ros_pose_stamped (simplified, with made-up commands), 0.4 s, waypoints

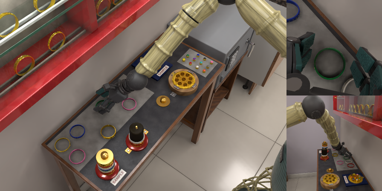R 933 -102 39, 68 22 -70, 31 -95 1, 80. Base. Camera 479 608 1193, 20 -56 -80, -94 -34 0
pose: {position: {x: 0.9330, y: -0.1024, z: 0.0394}, orientation: {x: -0.910, y: -0.145, z: -0.383, w: 0.058}}
gripper: {position: 0.0803}
base: {forward: 0.0000, left: 0.0000, turn_left: 0.000}

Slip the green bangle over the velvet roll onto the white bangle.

pose: {position: {x: 0.9320, y: -0.1022, z: 0.0286}, orientation: {x: -0.910, y: -0.145, z: -0.383, w: 0.058}}
